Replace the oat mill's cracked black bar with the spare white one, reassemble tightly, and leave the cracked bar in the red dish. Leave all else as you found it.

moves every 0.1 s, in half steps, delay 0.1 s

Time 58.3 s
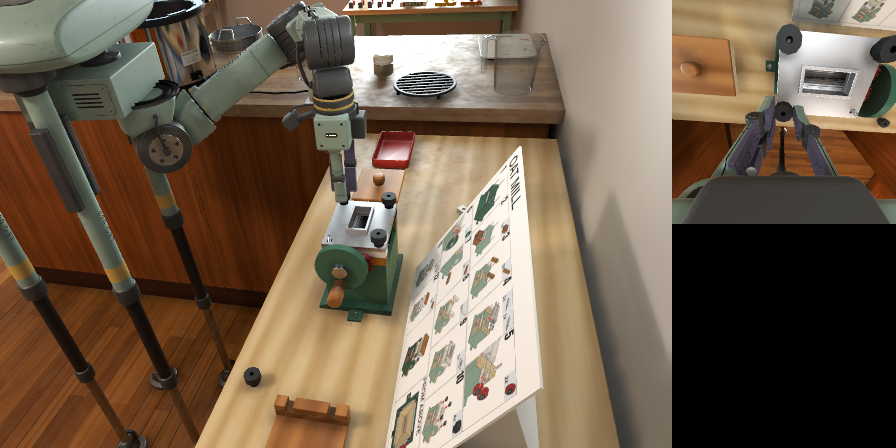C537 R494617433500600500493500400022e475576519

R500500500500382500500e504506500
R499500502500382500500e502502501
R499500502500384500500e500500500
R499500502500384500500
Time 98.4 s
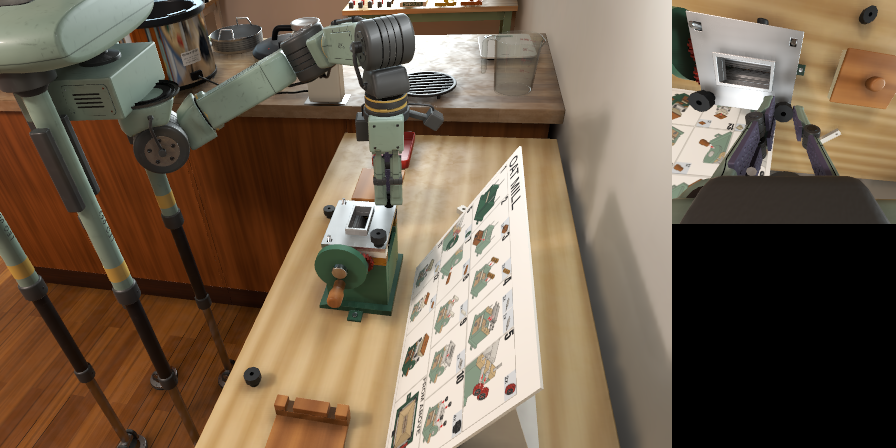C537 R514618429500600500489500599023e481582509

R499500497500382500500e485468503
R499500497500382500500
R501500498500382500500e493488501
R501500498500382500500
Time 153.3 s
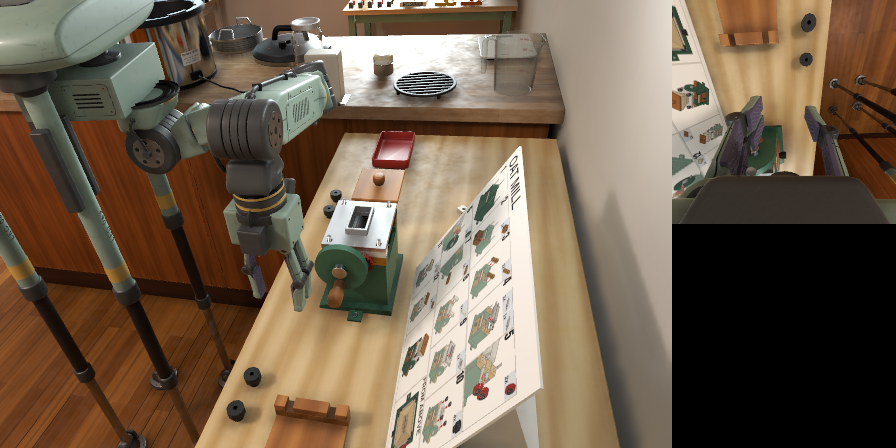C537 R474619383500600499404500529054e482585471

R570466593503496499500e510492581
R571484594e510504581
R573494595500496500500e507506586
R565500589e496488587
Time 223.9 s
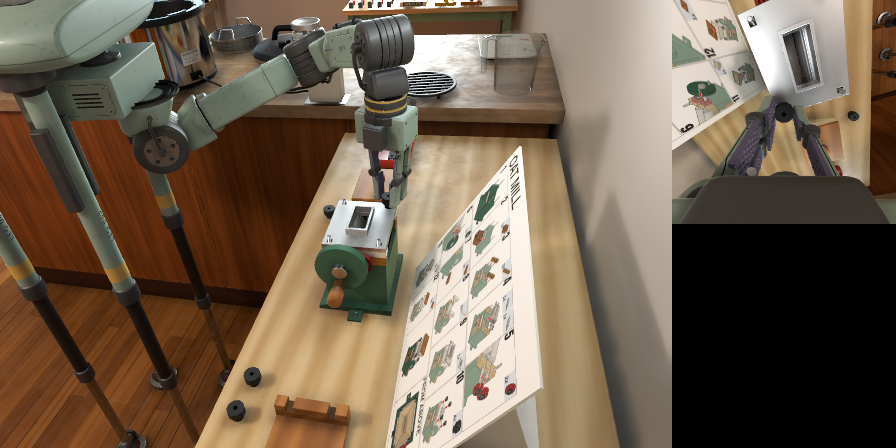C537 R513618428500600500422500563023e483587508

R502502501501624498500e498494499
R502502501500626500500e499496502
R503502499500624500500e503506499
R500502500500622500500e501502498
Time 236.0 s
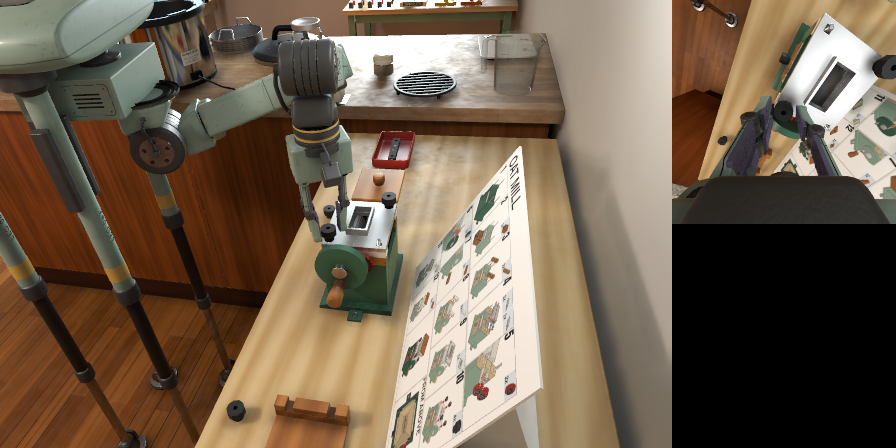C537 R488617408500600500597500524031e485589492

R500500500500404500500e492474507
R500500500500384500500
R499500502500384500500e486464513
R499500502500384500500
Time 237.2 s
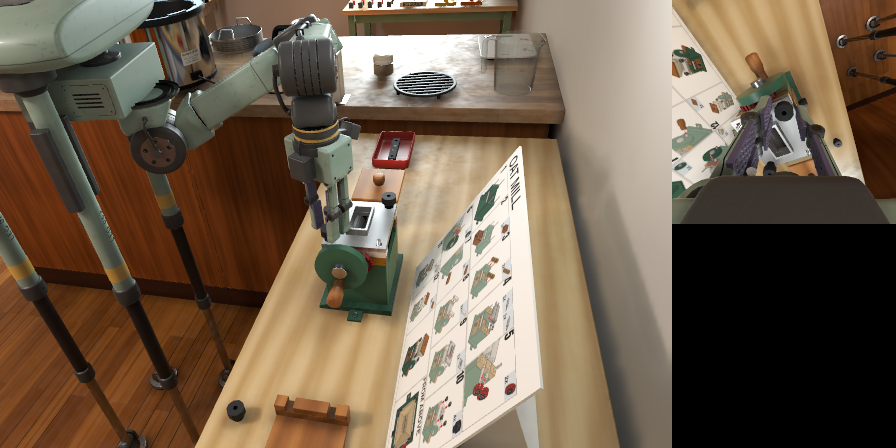C537 R488617408500600500411500546031e480576496

R500500500500382500500e502504501
R500500500500382500500
R500500500500384500500e503504499
R500500500500384500500e503506499
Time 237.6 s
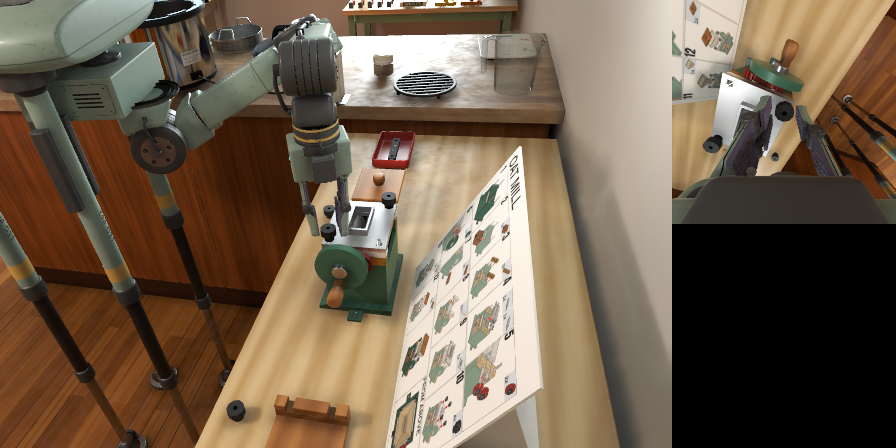C537 R488617408500600500408500462031e480576496

R500500500500384500500e503504499
R500500500500382500500e500498500
R498500499500384500500e500500500
R500500500500384500500e497498501
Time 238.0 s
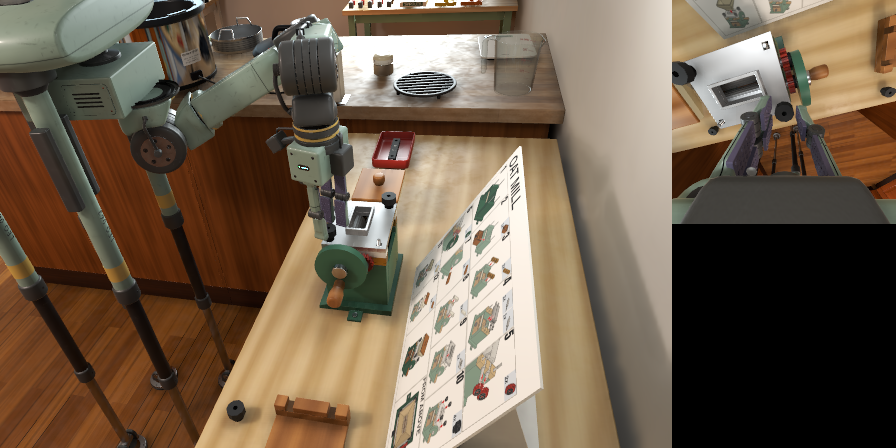C537 R488617408500600500469500405031e480576496

R500500500500384500500e497498501
R500500500500384500500e503504499
R500500500500386500500
R500500500500384500500
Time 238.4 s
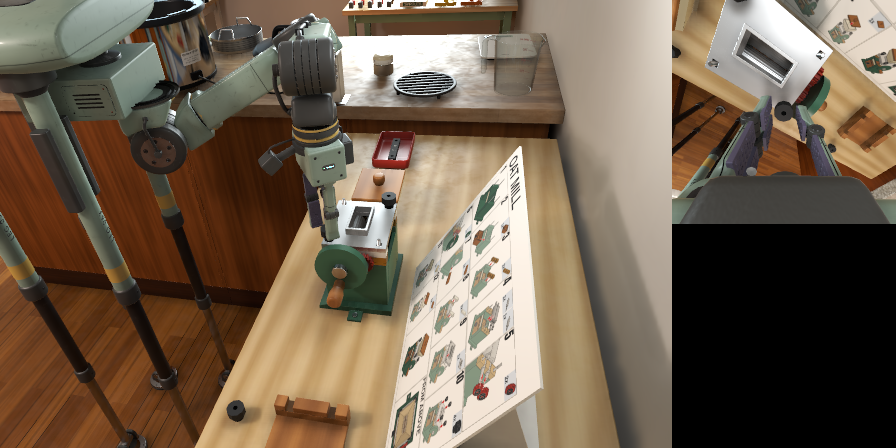C537 R488617408500600500553500415031e480576496

R500500500500392500484e491484504
R500498500500430500500
hold
hold
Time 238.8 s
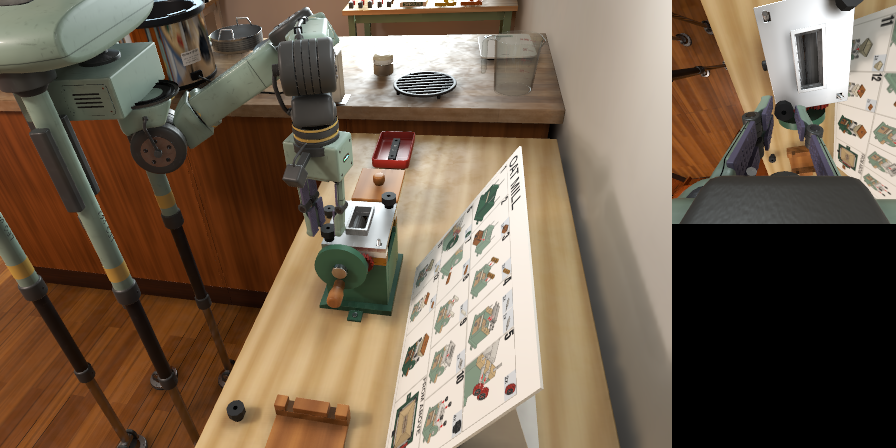C537 R488617408500600500592500461025e479573496

hold
hold
hold
hold
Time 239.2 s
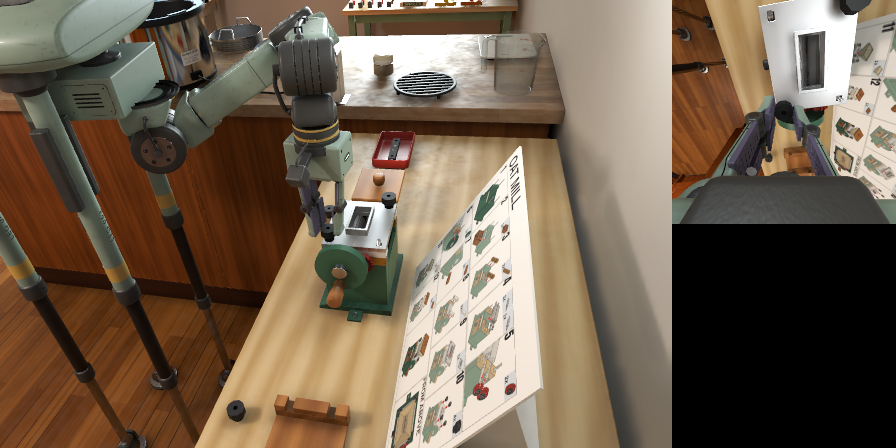C537 R488617408500600500593500463022e479573496

hold
R500500500500500500490
hold
hold
hold
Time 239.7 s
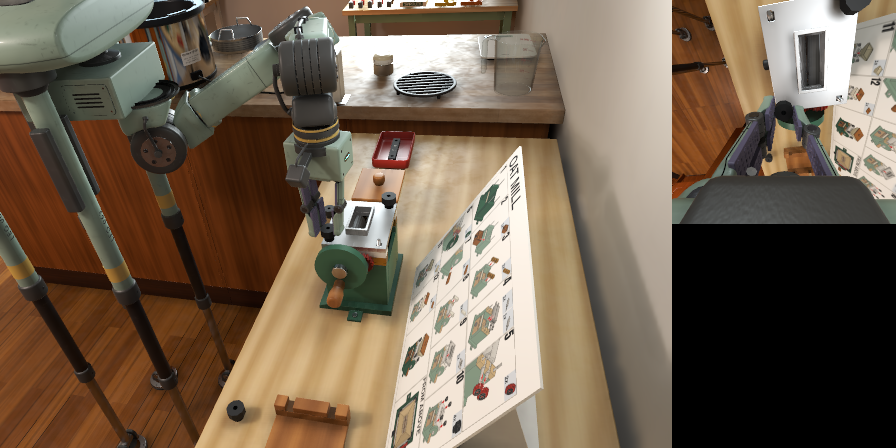C537 R488617408500600500593500463022e479573496

hold
R500500500500548500500
R500500500500596500500
R500500500500614500500e520540493
R500500500500618500500
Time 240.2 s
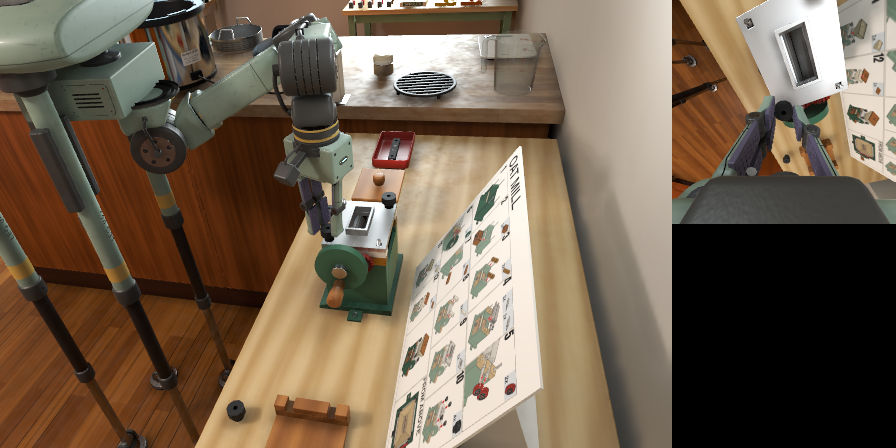C537 R488617408500600500567500426022e482579495

R502500501500616500500e516536493
R502500501499614502500
R502500501500616500500e504510497
R503500499500618500500e499500502
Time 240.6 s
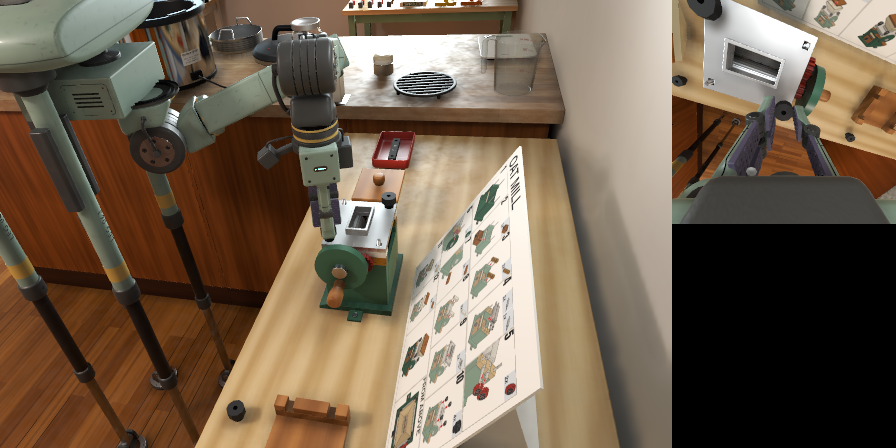C537 R488617408500600500486500401022e484585493

R503500499498616499500e496492507
R503500499498618499500e499498502
R503500499500614500500e500500500
R503500499500618500500e500498500
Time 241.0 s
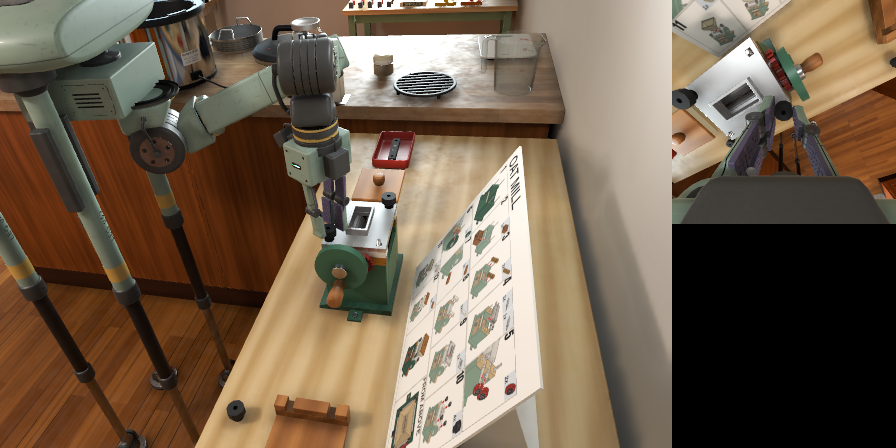C537 R488617408500600500415500447022e484585493

R503500499500616500500e502504501
R503500499500616500500e499498502
R501500498499616502500e500504500
R501500498499616502500e498496499
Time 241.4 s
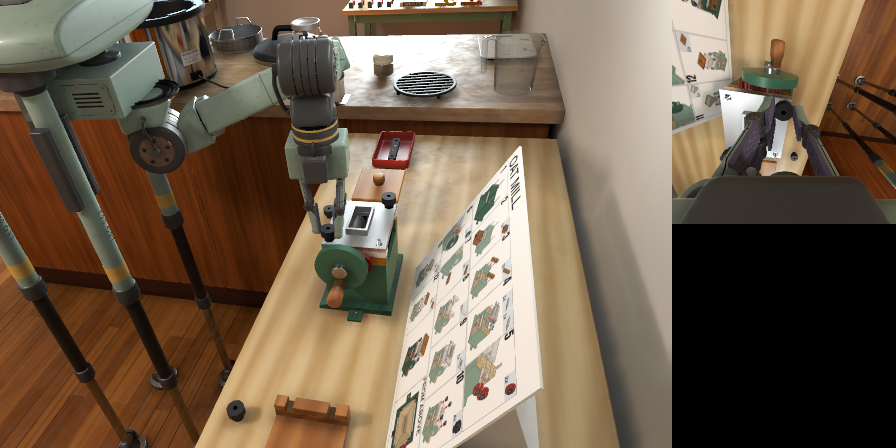C537 R488617408500600500405500531022e484585493

R501500498500616500500e500500500
R501500498500618500500e500498500
R501500498500616500500e500500500
R501500498500616500500e501502498
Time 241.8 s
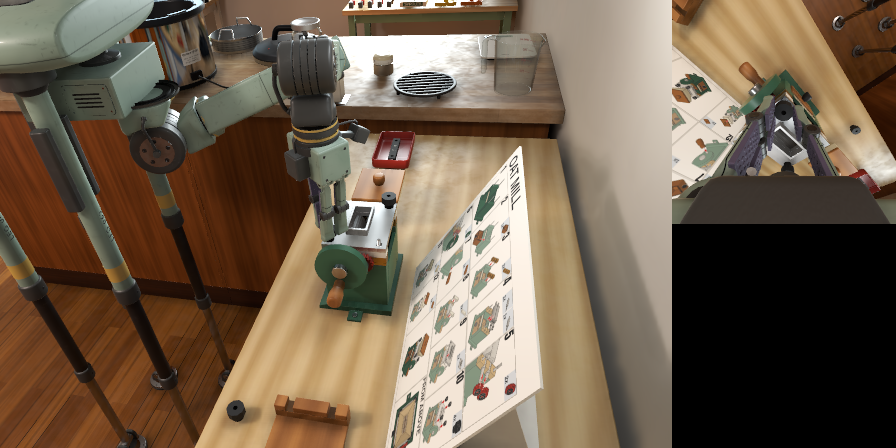C537 R488617408500600500452500588022e484585493

R501500498500618500500e499498502
R501500498500618500500e501504498
R501500498500616500500e498496499
R501500498500618500500e501502498
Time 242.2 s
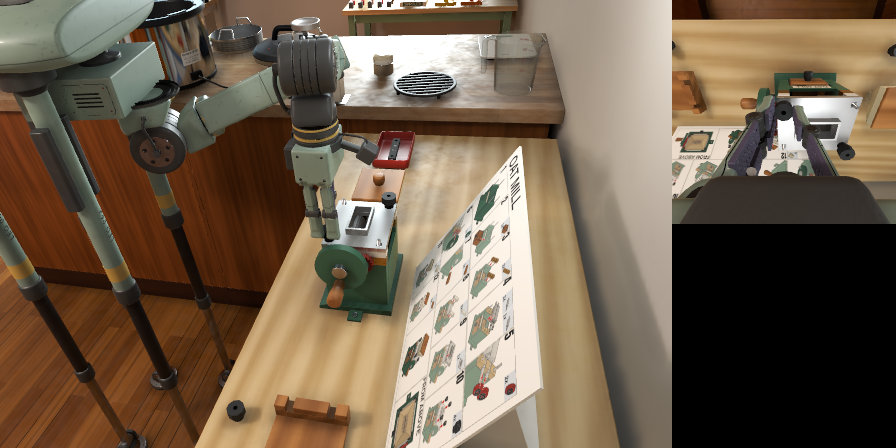C537 R488617408500600500546500589022e484585493

R500500500500616500500e506516494
R500500500500608500510
R500500500500568500508
R500500500500526500500
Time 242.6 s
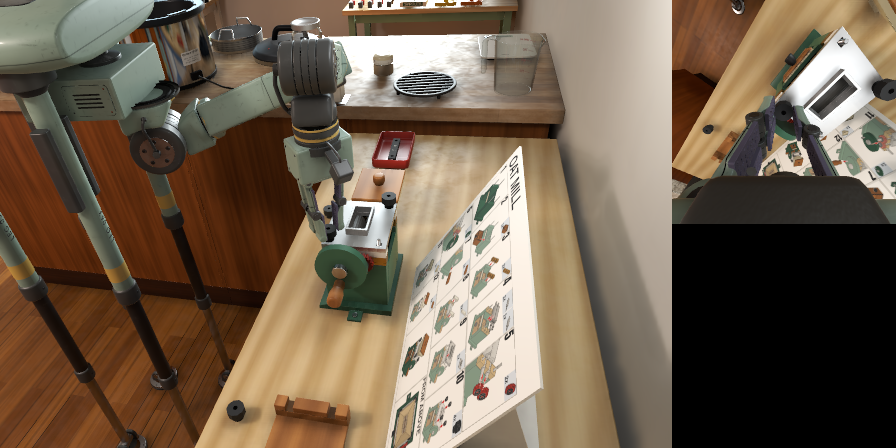C537 R488617408500600500594500535023e485589492

hold
hold
hold
R500500500500452500500e494480506
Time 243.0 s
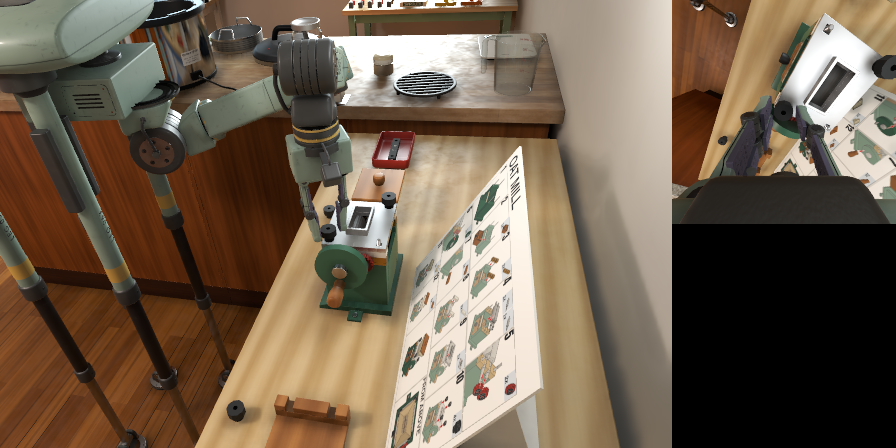C537 R488617408500600500597500524030e486590492

R500500500500402500500
R500500500500382500500e488466509
R500502500500384500500e486464513
R500500500500384500500
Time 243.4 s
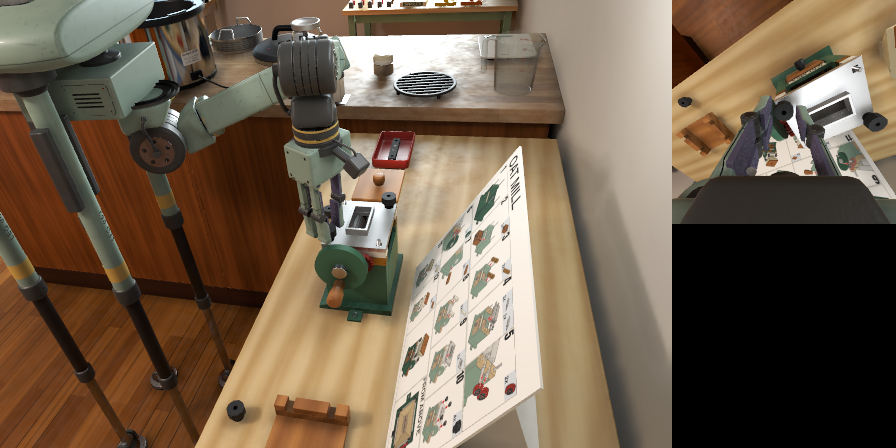C537 R488617408500600500552500586030e483583494

R500498500500384500500e484464509
R500500500500386500500
R500498500500386500500
R500500500500382500500e495488502
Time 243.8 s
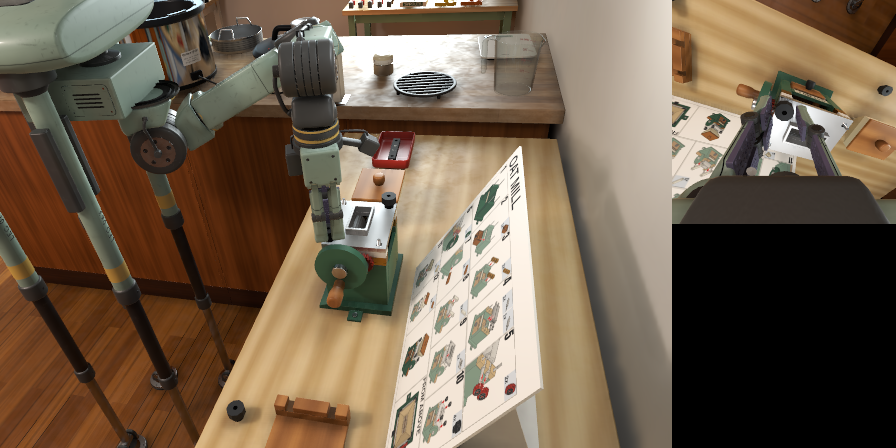C537 R488617408500600501479499598030e481577495

R500500500498382499500e504506502
R500500500498384499500
R500500500499384502500e500502500
R500500500500384500500
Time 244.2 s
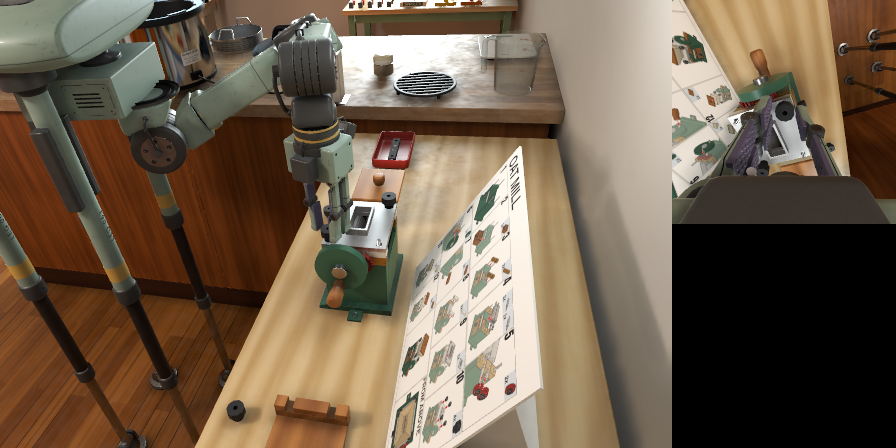C537 R488617408500600500411500546030e480576496

R500502500500384500500e502502496
R500500500500384500500e503502499
R500500500500384500500e504506497
R500500500500384500500
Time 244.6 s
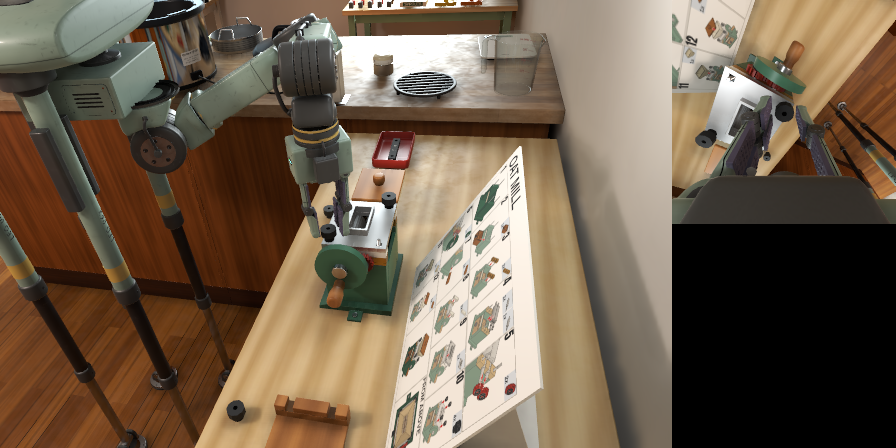C537 R488617408500600500412500452030e480576496

R500500500499384502500e500502500
R500498500500386500500
R500500500500382500500e502502496
R500500500500384500500e504508500
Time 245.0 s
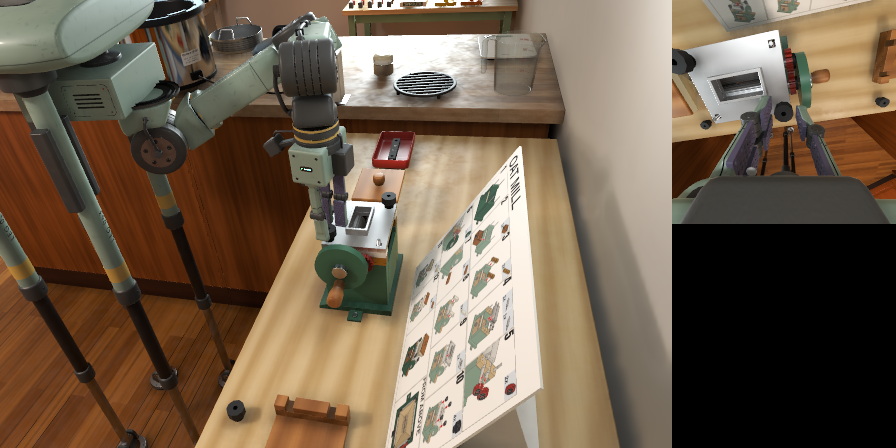C537 R488617408500600500469500405030e480575496

R500502500500384500500e503506499
R500500500500382500500e500500500
R500498500500382500500e499498502
R500500500500382500500
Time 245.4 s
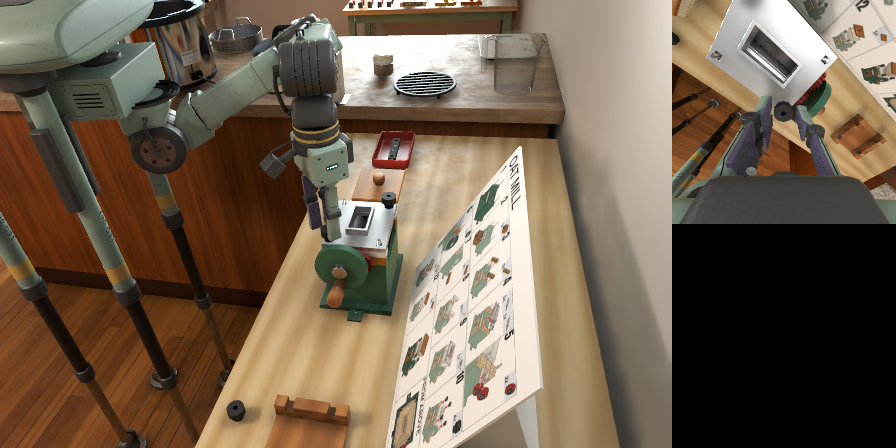C537 R488617408500600500562500422030e480576496

R500502500500394500484
R500500500500434500500
hold
R502500501500496500500
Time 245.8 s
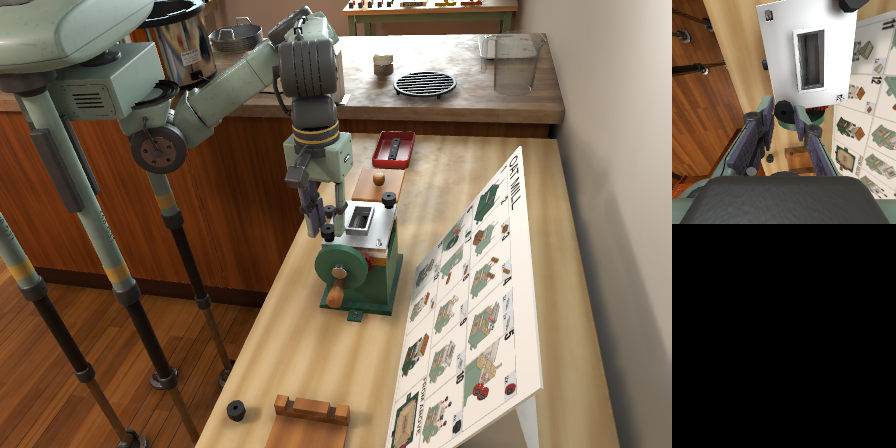C537 R488617408500600500593500462024e478573496

hold
hold
hold
hold
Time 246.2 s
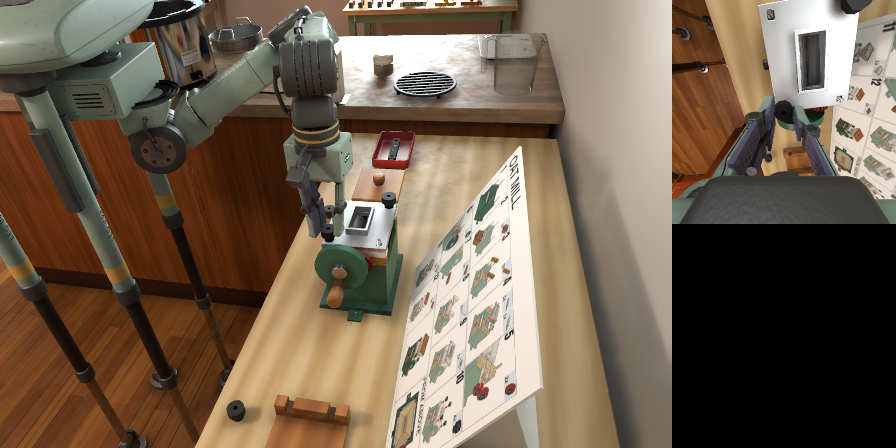C537 R488617408500600500593500463022e478573496

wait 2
R500500500500548500500e506512501
R500500500500598500500
R502500501500616500500e519538495
R502500501500616500500
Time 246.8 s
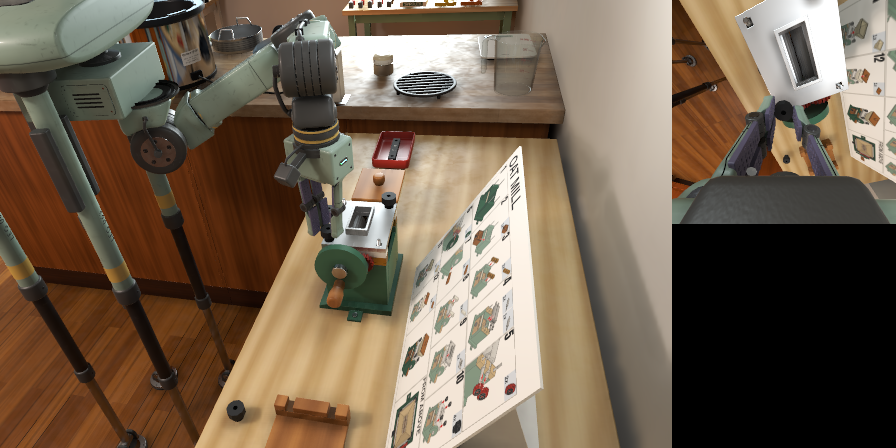C537 R488617408500600500566500425022e481578495

R502500501500614500500e516534493
R502500501500616500500
R502500501500616500500e511528492
R503500499500616500500e501504503
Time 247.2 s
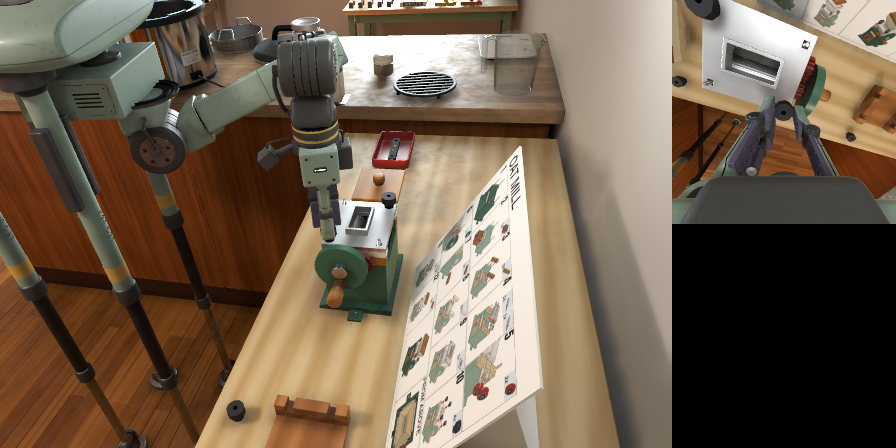C537 R488617408500600500486500401022e484585493

R503500499498618499500e502504501
R503500499498616499500e499498502
R503500499500616500500e500500500
R503500499500614500500e499498502
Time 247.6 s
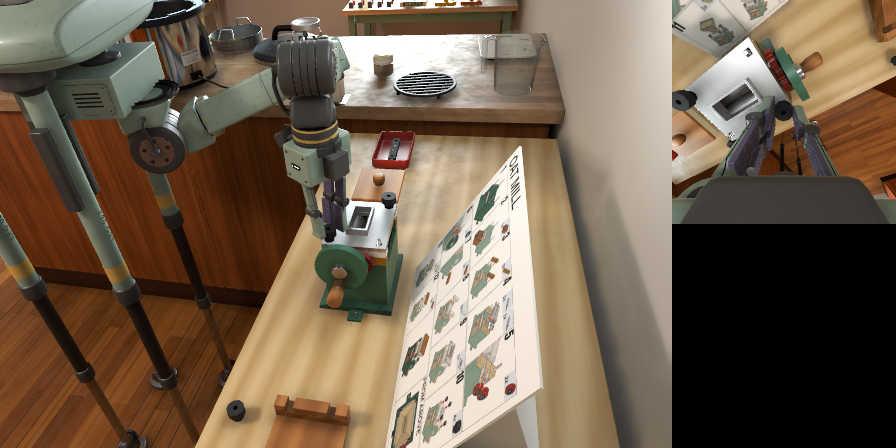C537 R488617408500600500421500438022e484585494

R503500499500618500500e500500500
R503500499500618500500e501504498
R502500496499618502500e499498502
R502500496499616502500e501504498
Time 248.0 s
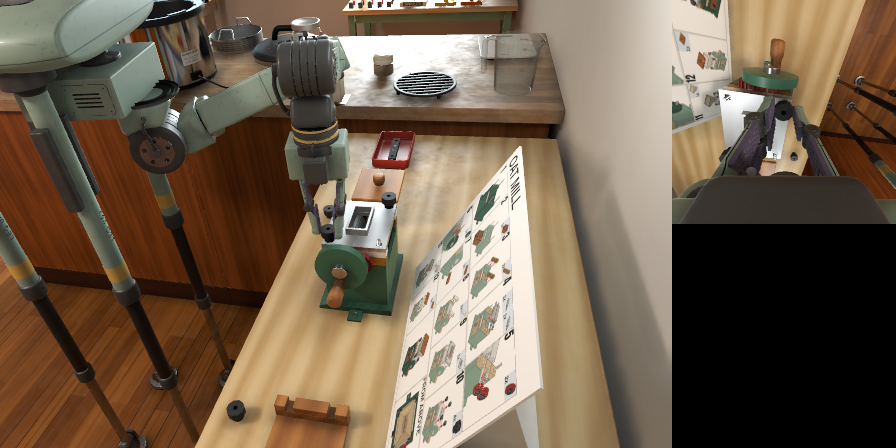C537 R488617408500600501402500520022e484585493

R501500498500618500500e499496502
R501500498500618500500e500502500
R501500498500618500500e499496502
R501500498499616502500e500500500
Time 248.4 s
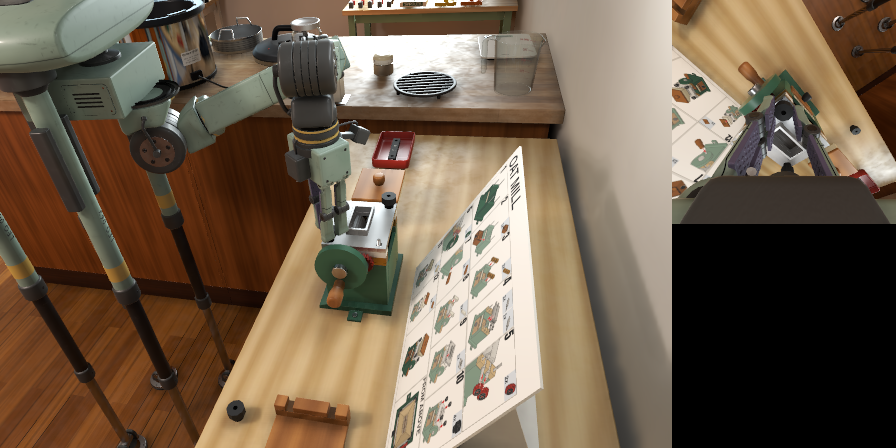C537 R488617408500600500462500592022e484585493

R499500497499616502500e500500500
R499500497500618500500e499500502
R499500497498616499500e503506499
R498500499500616500500e499498502
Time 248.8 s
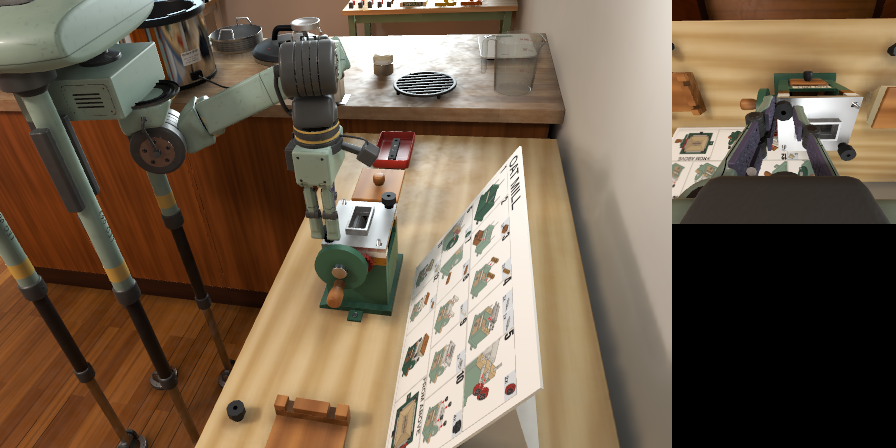C537 R488617408500600500546500589022e484586493

R500500500500616500500e501504503
R500500500499610502510
R500500500499568502508
R500500500500526500500
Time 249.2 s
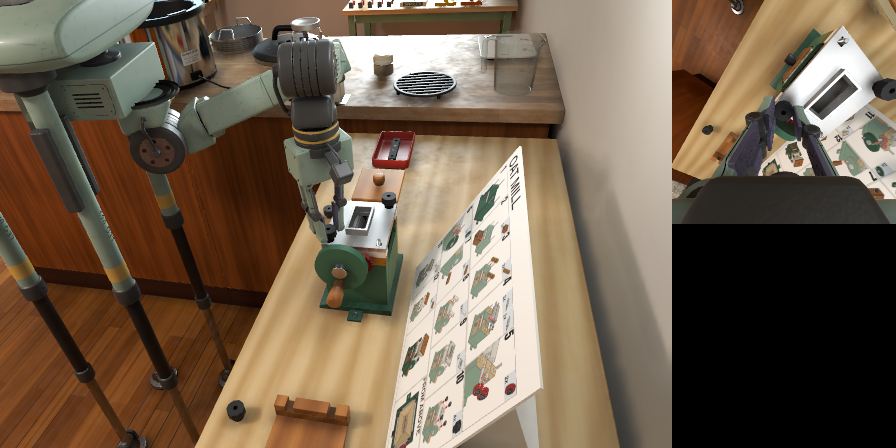C537 R488617408500600500594500535023e485587493

hold
hold
hold
R500500500500450500500e493480508
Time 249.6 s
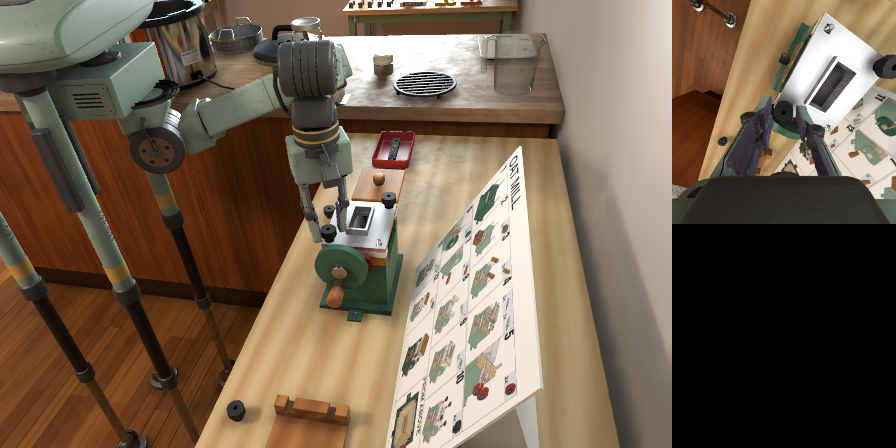C537 R488617408500600500597500524031e485589492

R500500500500402500500
R499500502500384500500e486464513
R500500500500386500500
R500500500500382500500e483462511
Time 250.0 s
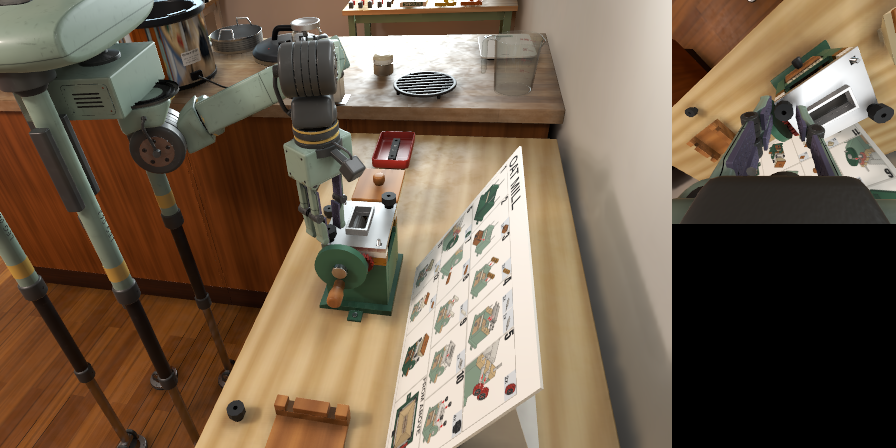C537 R488617408500600500569500572031e484584494

R500500500500382500500
R500498500500386500500
R500500500500384500500e495490504
R500500500500384500500e502504501
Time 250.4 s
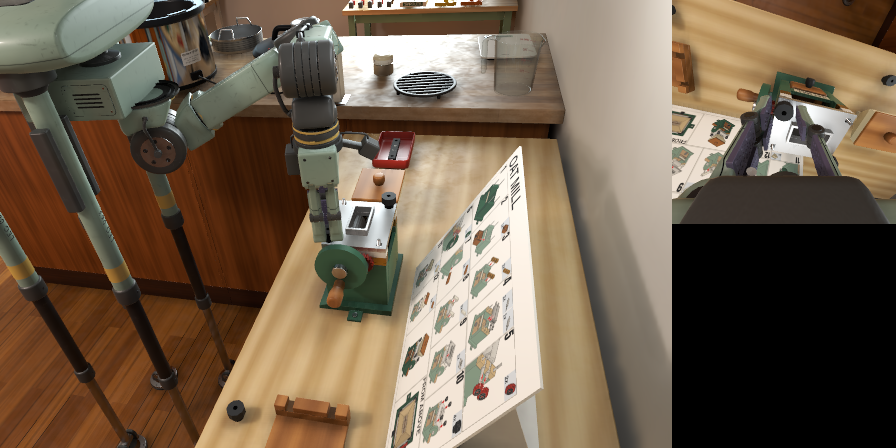C537 R488617408500600500478500598031e480576496

R500500500500384500500
R500500500500382500500e500500500
R500500500500384500500
R500502500500386500500e502504501
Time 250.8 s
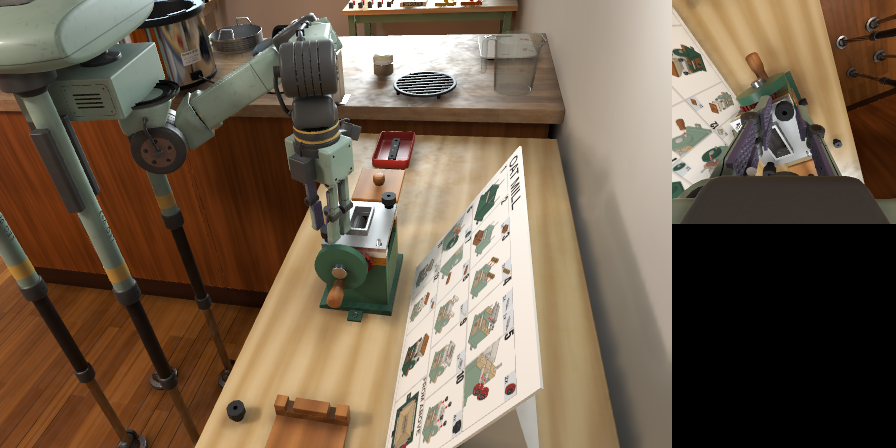C537 R488617408500600500411500546031e480576496

R500500500500384500500
R500500500500384500500e504508497
R500498500500382500500
R500500500500382500500e503504499
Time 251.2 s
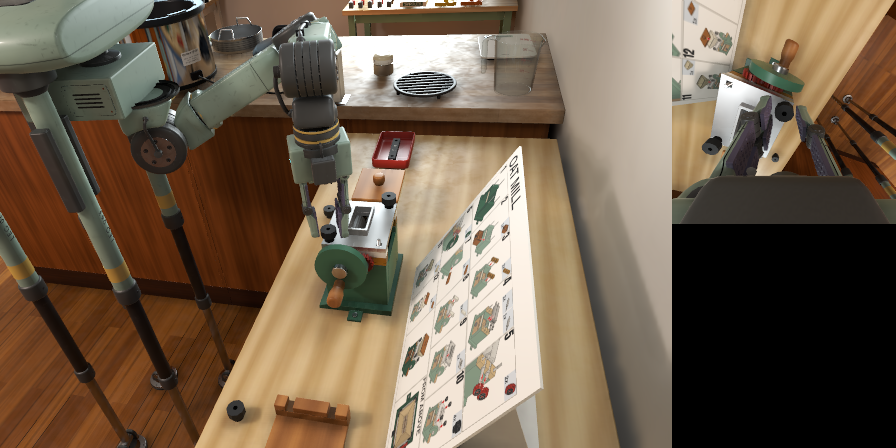C537 R488617408500600500404500473031e480576496

R500500500500382500500
R500502500500384500500e501502498
R500500500500384500500e501502498
R500500500500382500500e504506497
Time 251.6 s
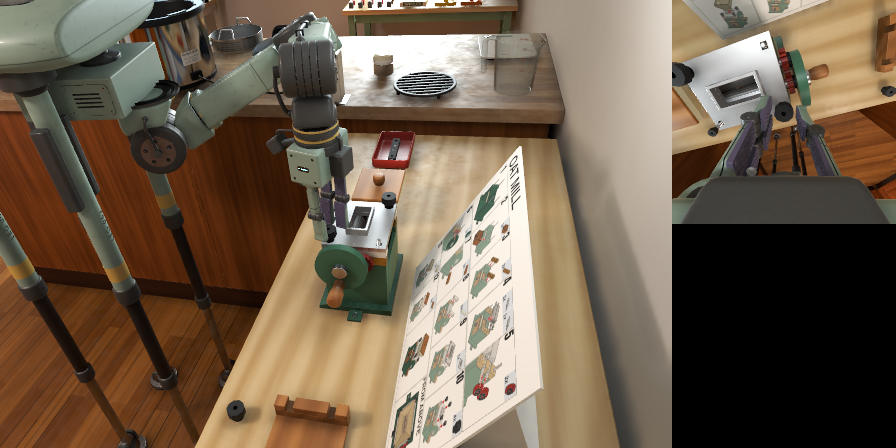C537 R488617408500600500459500409031e480576496

R500500500500382500500
R500500500500384500500e500500500
R500498500500386500500e500500500
R500500500500384500500e500502500
